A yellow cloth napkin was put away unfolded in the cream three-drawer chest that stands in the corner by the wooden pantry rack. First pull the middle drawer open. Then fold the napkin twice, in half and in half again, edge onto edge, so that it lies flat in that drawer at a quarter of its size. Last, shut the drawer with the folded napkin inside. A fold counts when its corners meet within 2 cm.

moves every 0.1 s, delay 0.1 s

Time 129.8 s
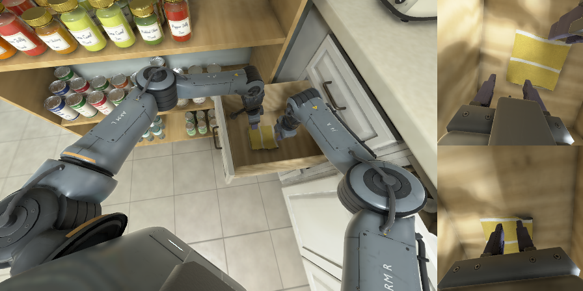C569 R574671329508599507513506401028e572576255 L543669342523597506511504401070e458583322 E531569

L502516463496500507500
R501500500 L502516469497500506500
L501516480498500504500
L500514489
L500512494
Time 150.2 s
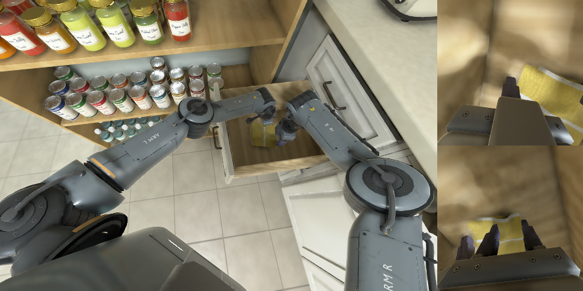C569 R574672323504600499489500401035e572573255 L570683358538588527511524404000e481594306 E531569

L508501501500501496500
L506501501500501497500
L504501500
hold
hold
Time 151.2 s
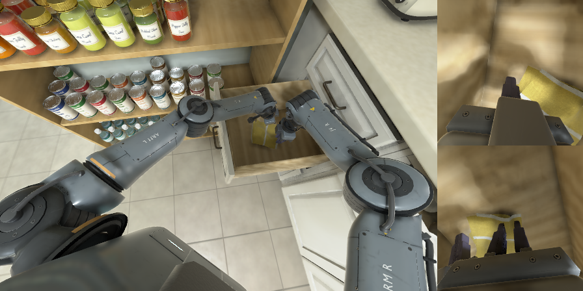C569 R574672323504600499490500400019e572573255 L572679358542587526511523403000e480591308 E531569

R500498504501491497500 L489486499498501502500
R500498506501486496500 L485492498497502503500
R500498507500484496500 L483495498496502504500
R501497508500483495500 L483496497496502504500
R501497508500483495500e493502502 L483496497496503503500
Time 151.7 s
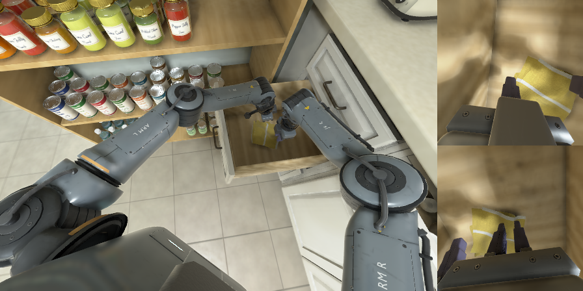C569 R574670327511599502516500401019e568571257 L564674357538591519507518402000e473587314 E531569

R501498507500483495510e496502502 L483496498497503503500e489493508
R500498508501482496500e498499501 L485497497497502503500
R501498509502482496500e500499500 L489498497497502503500
R501501510502483496500e500502500 L491502498498502502500
R501500512502483496500e499502500 L495503499
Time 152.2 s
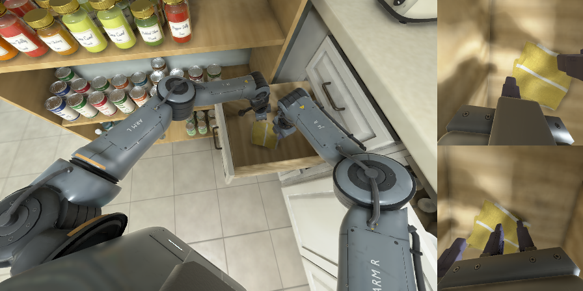C569 R575671332517598509548500412029e566572258 L557674355534593513502514401000e469585317 E531569

R500501511502483497500e502503500 L495505499499501501500
R500499512503483497500e503498498 L497502499
R502501512503482497500e504499498 L498503500499502500500
R501501512503482497500e503497499 L497504499
R500501512503483497500e502498500 L497504499499501500500
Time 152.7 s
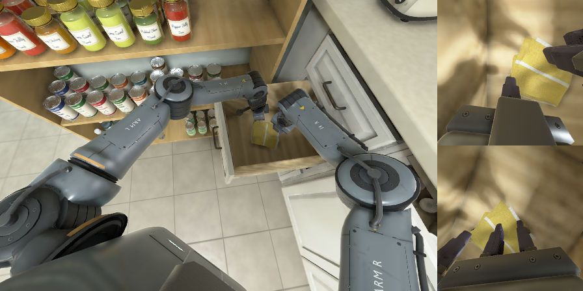C569 R575670339518596521577499436029e567571257 L555675355534594511499512401000e467585318 E531569

R500501512503483497500e504502498 L497504499499501501500
R501501512503483497500e505503496 L497503500499502501500
R502500511503483496500e505502498 L497503499
R500500511503482497500e506502499 L497503500499501500500
R499501512503482497500e505504498 L496504499499501500500
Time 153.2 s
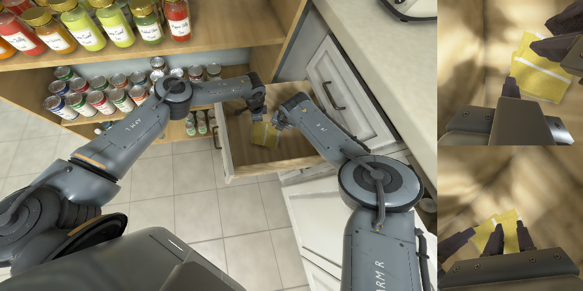C569 R575670345515594532594497465029e570572256 L553677355533594508496510401000e467586318 E531569

R500501512503483497500e503504499 L497504499499502500500
R500501511503484497500e503504499 L497503499
R500501508502487498500e503505500 L498502499499501501500
R501500505501492499500e502504499
R500499503501496499500 L500500500
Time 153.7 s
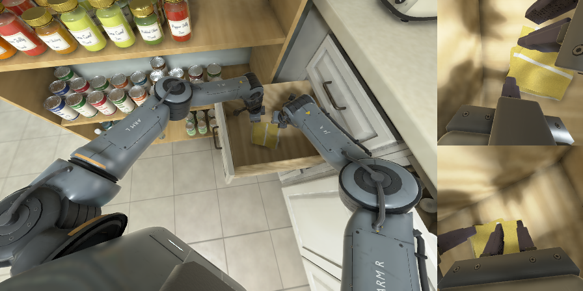C569 R575671350511592538599493487029e571575256 L552678354533594506494508401000e467587318 E531569

hold
hold
hold
R500504503501500501490 L499501500501498499500
R500509507502500502500 L499502500502496497500
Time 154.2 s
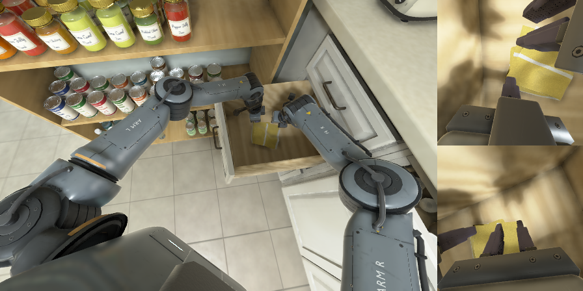C569 R575671351511591539599494488029e571576256 L551678354533594507495509401000e466587318 E531569

R498514510504500503500 L497503501503493496500
R497516513505500503500 L496503501504491496500
R498516513505500502500 L497505500504492496500
R499515511504500502500 L498506499503494497500
R500514506 L500506500502496498500
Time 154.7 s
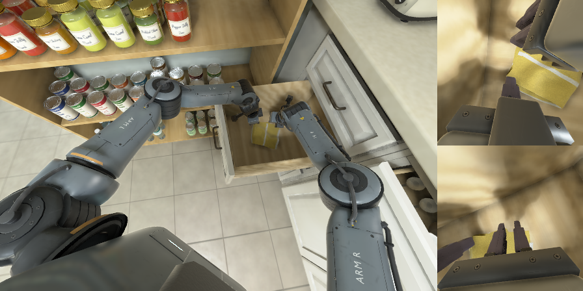C569 R574680357506589546599499488019e565586256 L550680355538591518510515402000e458590321 E531569

R500512502501500501500 L502507500
R500509501501500500500 L502507500
R501506500 L501505500
R500504499
hold
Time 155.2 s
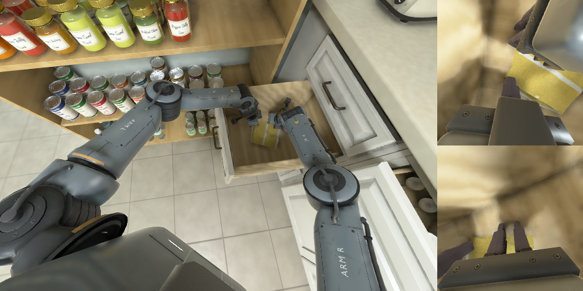C569 R574683358506588547599500488019e562590256 L551683355538590519511516402000e458592320 E531569

hold
L498501499
L496502498499500501500
L493502497499499503500
L491502496500499504500
L491502495500500503500
